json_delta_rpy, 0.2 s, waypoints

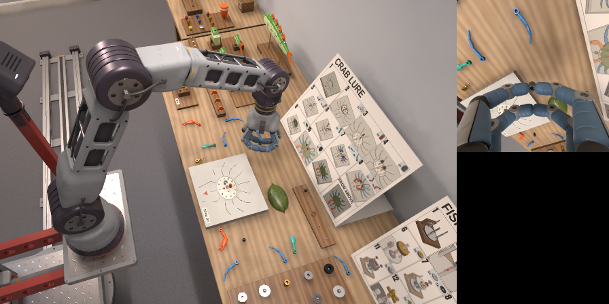R 860 42 84, -7 -13 -99, 88 -48 0, 6, tips 18 -12 131, 18 10 131, -18 7 130, -18 -6 130. Camera 577 -514 929, 18 55 -82, 95 -30 1

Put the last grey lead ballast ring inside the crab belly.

{"arm": {"position": {"x": -48.8, "y": -39.2, "z": 1.0}, "rotation": {"roll": -0.3, "pitch": 0.7, "yaw": 11.0}, "grip": 0.00, "thumb": {"thumb_x": 0.0, "thumb_y": 3.8, "thumb_z": -2.0}, "index": {"index_x": 0.0, "index_y": -5.8, "index_z": -3.3}, "middle": {"middle_x": 0.0, "middle_y": -3.3, "middle_z": -1.7}, "ring": {"ring_x": 0.0, "ring_y": 3.3, "ring_z": -1.6}}}
